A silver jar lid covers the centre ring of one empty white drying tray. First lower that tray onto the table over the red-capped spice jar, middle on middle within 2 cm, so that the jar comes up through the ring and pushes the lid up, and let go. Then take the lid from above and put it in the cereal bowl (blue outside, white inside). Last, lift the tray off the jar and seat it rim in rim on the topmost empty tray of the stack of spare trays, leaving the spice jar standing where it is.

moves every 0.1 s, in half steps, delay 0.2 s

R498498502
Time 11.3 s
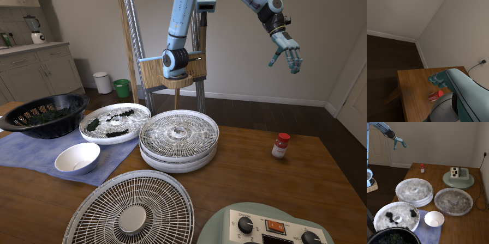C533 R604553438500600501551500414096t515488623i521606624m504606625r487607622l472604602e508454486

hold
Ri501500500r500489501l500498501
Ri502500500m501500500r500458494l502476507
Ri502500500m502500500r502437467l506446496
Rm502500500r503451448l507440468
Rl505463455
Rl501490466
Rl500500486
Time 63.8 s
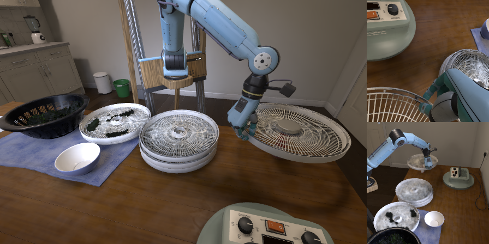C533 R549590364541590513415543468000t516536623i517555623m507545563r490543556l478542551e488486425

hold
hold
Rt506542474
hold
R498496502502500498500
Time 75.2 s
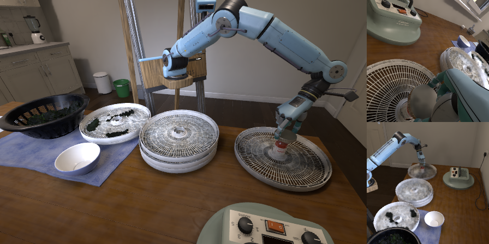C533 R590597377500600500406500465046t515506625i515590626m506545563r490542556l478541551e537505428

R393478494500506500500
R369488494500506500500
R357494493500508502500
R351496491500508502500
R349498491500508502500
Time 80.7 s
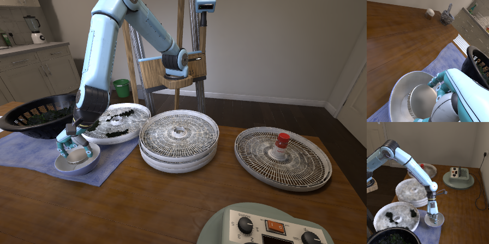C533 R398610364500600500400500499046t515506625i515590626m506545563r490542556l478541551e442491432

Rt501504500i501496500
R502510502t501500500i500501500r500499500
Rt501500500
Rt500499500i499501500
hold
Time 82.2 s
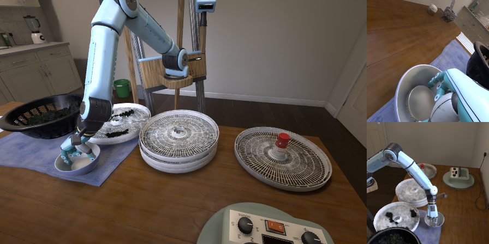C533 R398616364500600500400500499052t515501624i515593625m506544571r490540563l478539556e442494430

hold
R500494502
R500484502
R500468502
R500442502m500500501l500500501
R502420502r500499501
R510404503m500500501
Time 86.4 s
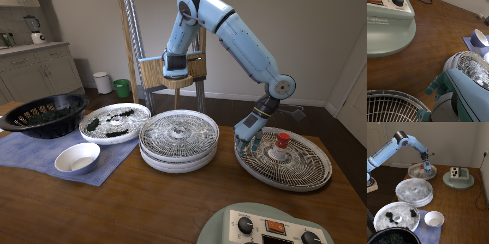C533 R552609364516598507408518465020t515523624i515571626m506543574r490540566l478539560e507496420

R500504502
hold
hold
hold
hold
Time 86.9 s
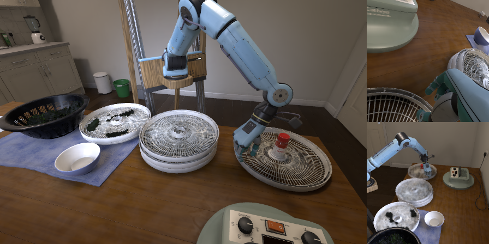C533 R552614364517598506408518465020t515522624i515571625m506543574r490540566l478539560e508499419

hold
hold
R498498502
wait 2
R496504500
R494514500
R492528501
R494540502
R496540502
R498534502t500501500i500499500
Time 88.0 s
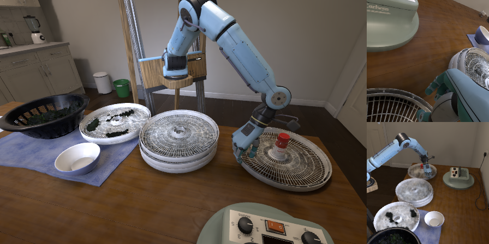C533 R551616364516598506408518465020t515522624i515571625m506543574r490540566l478539560e508500418

R500520502
R500512502t501509498i501491498m500500498r500500499l501500499
R500506502t500501500i500499500m499500500r500501500l501500500
Rt500502501i500498501
Rt499501501i499499501m500500501
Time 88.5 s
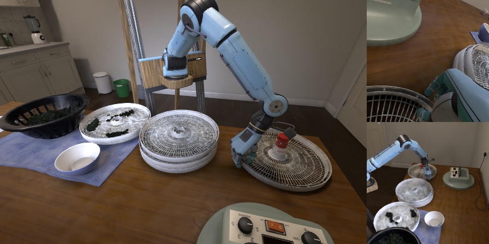C533 R551622364516598506408518465013t515527623i516566624m506543573r490540566l479539559e509503416

Rt500503500i500496500
R500498500t500505500i500494500
hold
R500500500t500503499i500496499
Rt501512497i502487496m500500498r500500498l500500498
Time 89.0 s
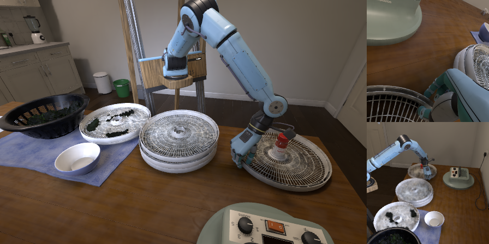C533 R551623364516598506408518465008t515530624i515563626m506543574r490541566l479539560e509504416

R498498502t500502500i501497500m500501500r500499500l499500500
Rt500498501i500503501m500500501l500500501
Rt501512496i502488495m500500499r500500499l501500500
Rt503531486i505470484m500500497r500500497l501500497
Rt505540477i508461475
Ri508463476m500500497r500500497
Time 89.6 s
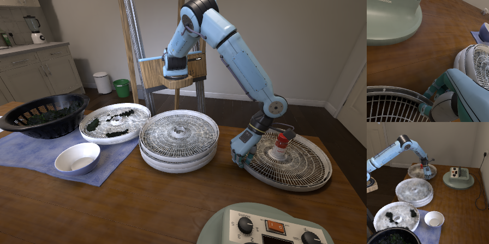C533 R551623364516598506408518465000t516536623i516557624m506544573r490540565l479539559e509504416

Rm500500497r500500497l501500497
Rm500500497r500500497
Rm500500497r500500497
Rm500500497r500500497l500500498
hold
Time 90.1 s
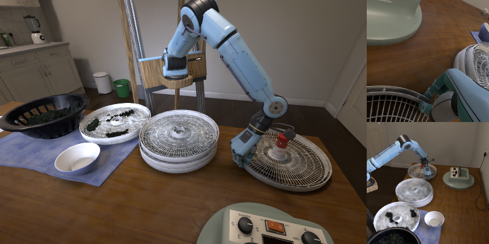C533 R551623364516598506408517465000t516537623i516556624m506544568r491540560l480539554e510504416

Rm500500497r499501498l500501498
hold
R500494502502500496500
R498492502502500494500m500501498r500502499l500501499
R496484500505500488500
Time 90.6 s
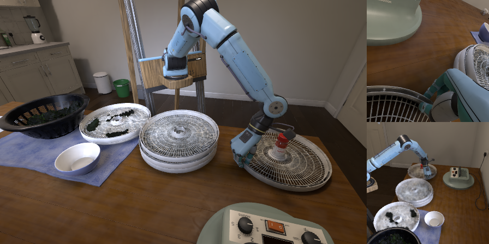C533 R551623364516598506408517465000t516537623i516556624m507544564r490540557l479540552e510504416

R496476500506500479500
R494466498510500473500
R494460498512500469500r500501499l500501500
R492450501510498473500
R494434500508498477500
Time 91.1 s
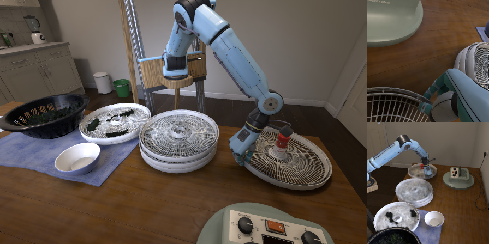C533 R551620364527596510410528466000t516536623i516556624m507545563r490542556l478541551e504502416

R496414502507498483500i508465478
R498398500e466450533
R498388502
R498384502
R492394505
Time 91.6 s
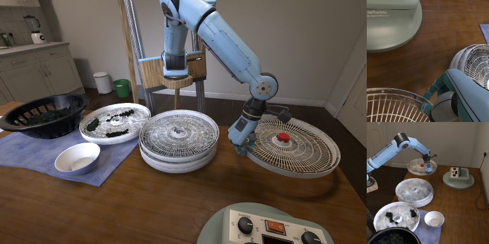C533 R550605364538592514414540468000t516536623i516555623m507545563r490543556l478542551e493495419

R482410507500502498500
R461436515
R436460523502504498500
R408480531502504498500
R384490537502506498500
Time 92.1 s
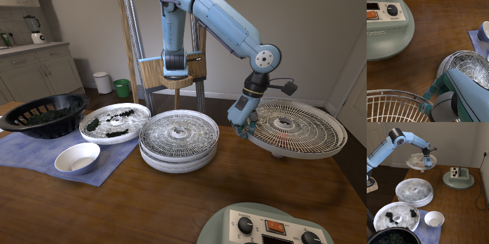C533 R547588365538591514414541468000t516536623i516555623m507545563r490543556l478542551e489485426

R369494542500506498500
R359496545500506500500
R355496545502506500500
R355498547502508500500
R355498547502508498500
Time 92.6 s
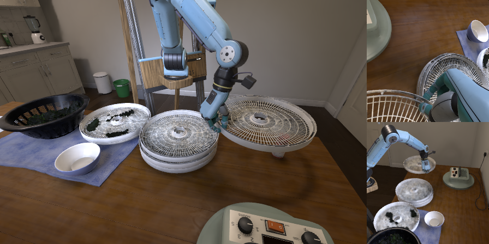C533 R524586372539591512413541471000t516536623i516555623m507545563r490543556l478542551e477476436

R355498547t505540476
R355496547502506498500
R355496547502506500500
R355496547502508500500
R355498547502508498500
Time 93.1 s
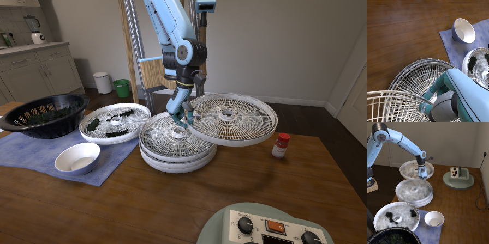C533 R495586380539591511412541476000t516536623i516555623m507545563r490543556l478542551e464468449

R355498547502508498500
R355498547
R363502544500506498500
R373510542500506498500
R394526534500506498500
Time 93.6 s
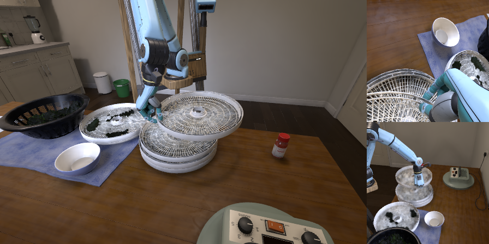C533 R467586389540591509411541480000t515536623i516555623m507545563r490543556l478542551e455464461

R420546526
R449554518
R473550512
R488536507
hold
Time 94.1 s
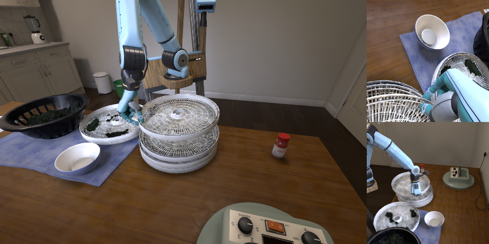C533 R448595394541591508411541483000t514536623i516555623m507545563r490543556l478542551e447466463

hold
hold
hold
hold
R500498502
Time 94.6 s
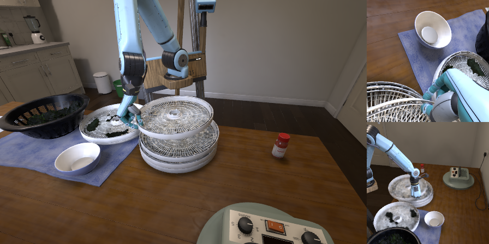C533 R448597394540591508411541483000t512536623i517555623m507545563r490543556l478542551e446467462

Rt511540476i507466479
R500500502
R502500502502502498500t514539476
hold
hold
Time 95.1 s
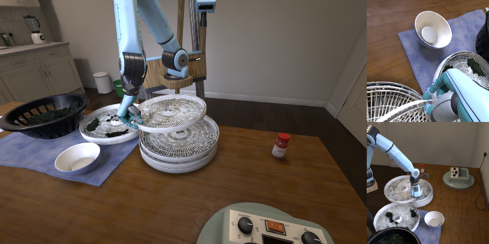C533 R448598394540591508411541483000t508537622i517555623m507545563r490543556l478542551e446467461

R500496502t517539476
hold
hold
R504496496502500500500
R507496489t518540476i507467480
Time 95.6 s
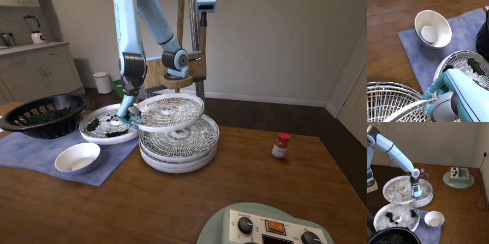C533 R448598394541591507411541483000t508537622i518554623m507545563r490543556l478542551e446467461

R514496479504498504500e512506477
R522496468e516510467
R529496454507500508500e519514456
R536496445507500508500t519540475e514522449
R539500437507500508500e514528443
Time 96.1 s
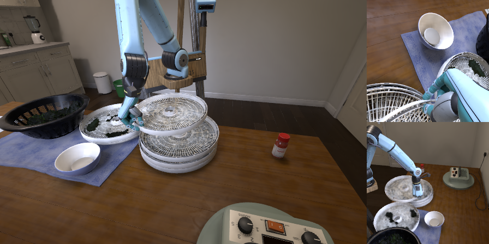C533 R450597391539592509410540483000t509537622i517555624m507545563r490543556l478542551e447468459

R541502435505500508500e512532441
R539508435504500506500i507468481
R537512437
R534516445
R531516454
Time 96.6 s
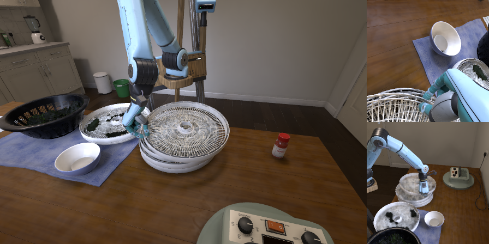C533 R457599378533593512408535485000t518535623i516555624m507545563r490543556l478542551e451473448

R524512466t501540476
R516508477t493534480i508468480
R509502485t487529484i508465477
Rt485514493i505478485
R502498500498502500500t488505499i502490494
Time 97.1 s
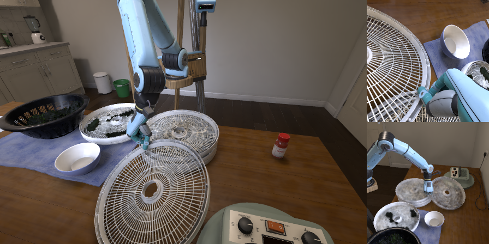C533 R462602370533593513408535485000t537562610i520536615m507545563r490543556l478542551e452479439

R502498502498500502500t488505499
Rt482472516i496521511m500498512r500497510l501497509
R500498502t482474516i497517510
Rt482476514i497512507
Rt488482507i499506502
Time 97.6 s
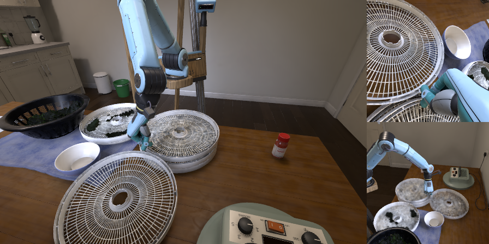C533 R463602370533594513407534485000t532562614i518543621m507543569r490540561l479539556e452479439

R500490502t490486504i499507500
R498480500498500502500t489490503i499505501
R496464498496498504500t489490503i498506501
R494448494494498506500t492487503i498507502
R492444495494496506500t491484503i497510502
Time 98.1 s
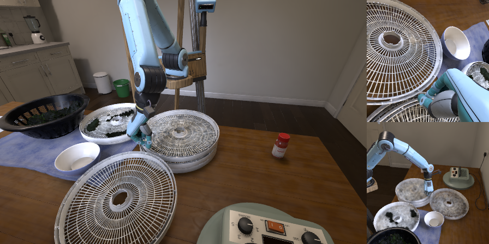C533 R462601369532594512407534484000t527549621i517550624m507543574r490540566l479539560e452479439

R494448494494498506500t492485502i498510501
R496464498496498504500
Ri499503499
Rt499499500
hold
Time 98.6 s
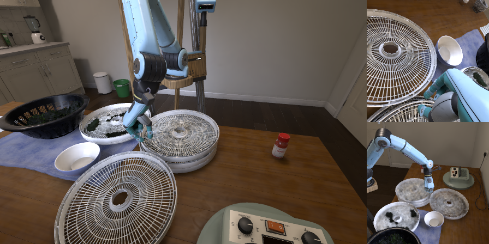C533 R461592368528595510406530482007t517531624i515562627m507543574r490540566l479539560e454474444

Rt499501500
hold
hold
Rt500499501i499503501
Rt499490502i499514502m499501511
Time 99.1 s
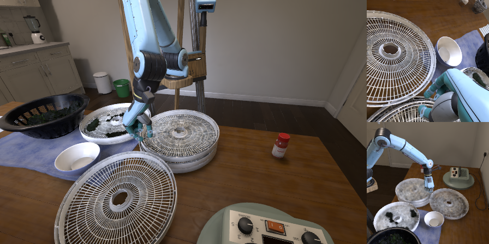C533 R461591368528595510406529481007t516531624i515562626m507543575r490540566l479539560e454474444

Rt499475503i502528502m498513534
Rt500464500i507535498m498539546
Rt501468497i506528496m498557536
Ri506515496m502542516
Rm502527502
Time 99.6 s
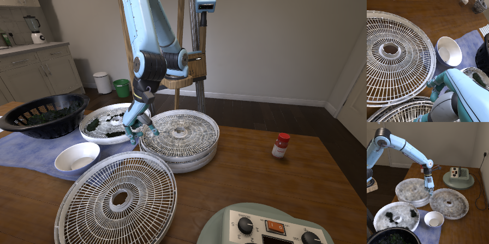C533 R461591368528595510406529481066t515501626i519595627m504568619r490540566l479539560e454474444

Rm502511499
Ri501503499
R496498498t500501500i501502499m500500499
R487498493
R475500482500502502500t499502501i500498500m500497500
